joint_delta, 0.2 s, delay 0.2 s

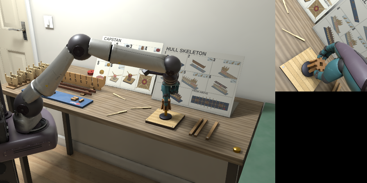R joints 31 45 7 58 33 76 -92, 630 -168 897, 0 0 -100, 53 85 0, 33, tips 15 22 124, 24 70 125, 6 70 125, -10 43 56, -22 42 50. Torso joints 516. Base. Camera 28 -1144 1439, 39 83 -40, 90 -43 -1

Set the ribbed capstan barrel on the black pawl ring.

R503516502534506459469485t501516496i499492498m500492498r500500500l501499500 B500500500
